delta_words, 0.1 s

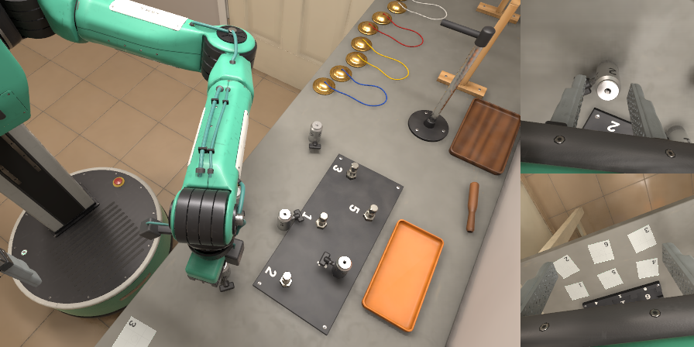R -337 454 74, 0 100 0, 70 0 72, 110. L -76 632 188, -1 100 0, 28 0 96, 44. Camera 694, 0 86 51, 100 1 0

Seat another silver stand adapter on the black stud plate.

R right 0 L down 16
